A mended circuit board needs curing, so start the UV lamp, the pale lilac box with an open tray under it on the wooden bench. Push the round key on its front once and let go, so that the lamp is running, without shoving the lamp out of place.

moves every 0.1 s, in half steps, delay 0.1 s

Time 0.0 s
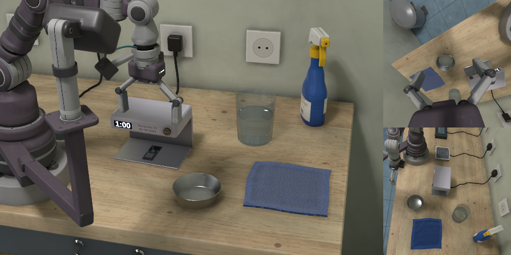C529 R479626484500600499411501546092e436578505

hold
R501502514500488496500
R504506534499468490500
R508514561497444482500
R510518581496422476464
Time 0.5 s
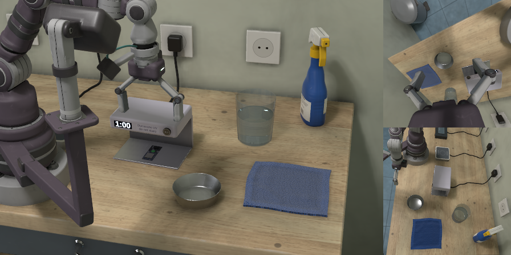C529 R480627489506600499405506530092e434576508

R510522593498408472500
R509524599500402472500
R509528599504400476500
R509532599507400482500
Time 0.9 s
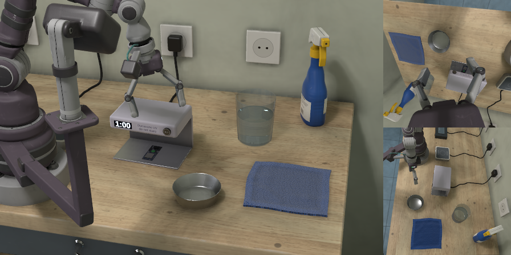C529 R481631506521598506406522474065e428572515

R509534597515400489500
R508538593521400493500
R506542581522404496500
R505546569524414496500
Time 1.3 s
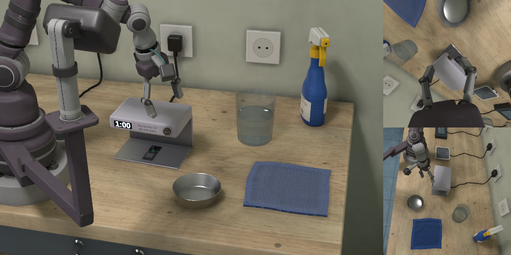C529 R483638522516595527438531428056e433575515

R503546548522428496500
R502542530518444497500
R501530514512462497500
R500516506
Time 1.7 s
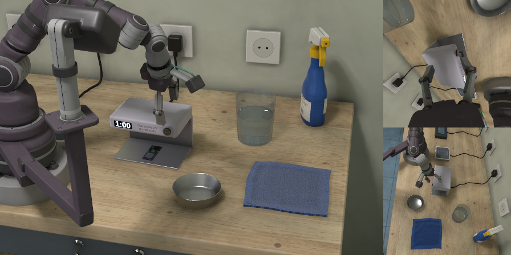C529 R483645529505591542469541414056e442581513

R500506502
hold
hold
R500502500
R504512504
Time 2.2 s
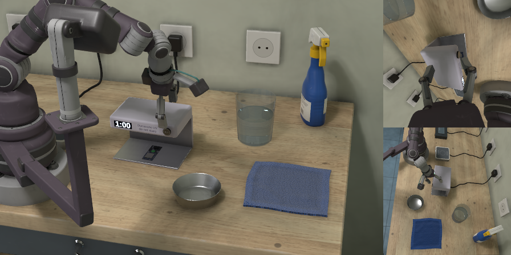C529 R483646529504590543472542414056e443581513

R505524508500498500500
R505532508
R502534504
R500530502
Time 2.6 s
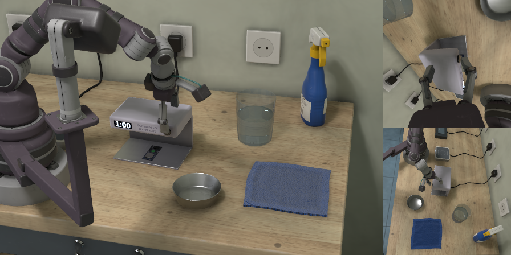C529 R484651531504590543473542414056e445584513

R500524500
R500514500
hold
R500502500
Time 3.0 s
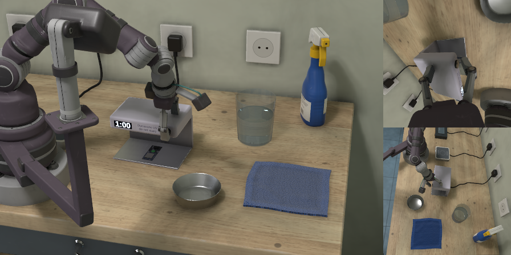C529 R484654531504590543473542413056e446585514

R500500500500500500486
hold
hold
hold
R500504498498502502500
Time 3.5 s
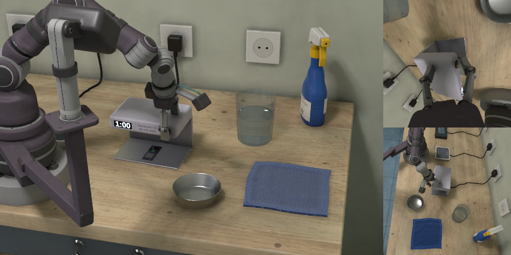C529 R484654531504590543473543414050e446585513

hold
R500506500498500502508
R500500500498500502500
R500492500
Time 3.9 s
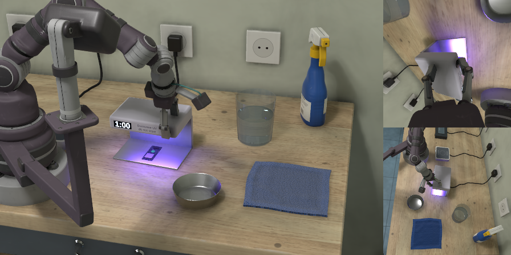C529 R484654531504590543473543414047e446585513

R500478500
R500460498498500500539
R499440492
R495428486
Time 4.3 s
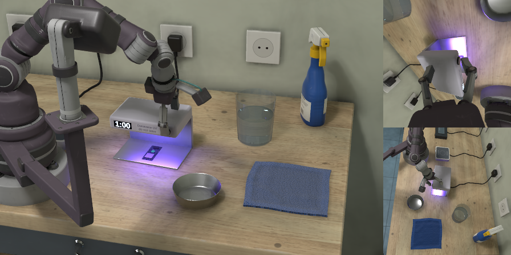C529 R484649530504590542473542413062e444582513

R493424479
R492430477
R492446477
R493462481
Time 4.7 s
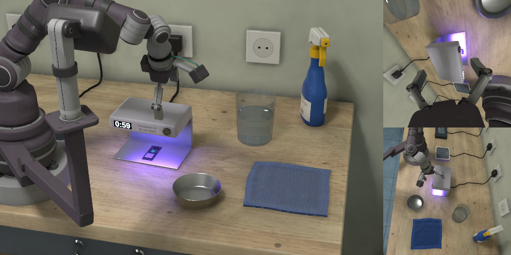C529 R483636527504591542473542413092e439579510

R497478488
hold
hold
hold
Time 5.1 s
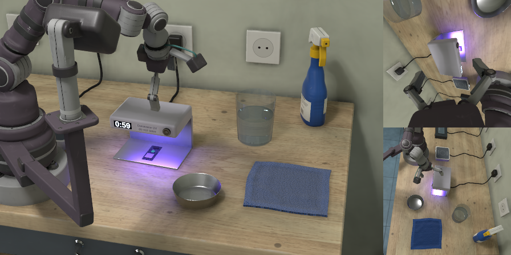C529 R482632525504591542473541413092e439579508

hold
hold
hold
hold
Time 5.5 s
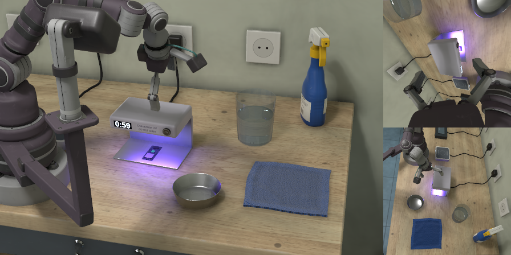C529 R482632525504591542473542413092e439579508

hold
hold
hold
hold
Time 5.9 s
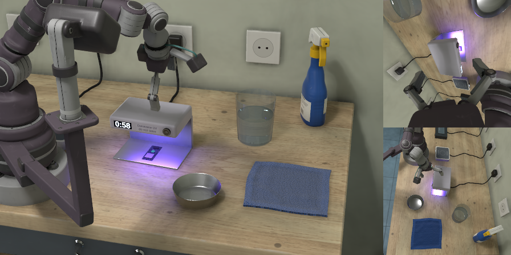C529 R482632525504591542473542413092e439579508

hold
hold
hold
hold
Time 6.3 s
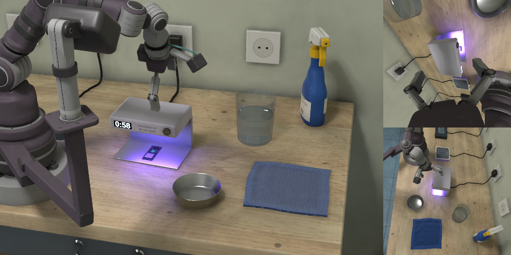C529 R482632525504591542473542413092e439579508

hold
hold
hold
hold
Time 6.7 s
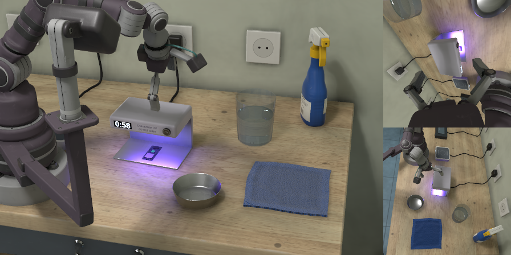C529 R482632525504591542473542413092e439579508

done
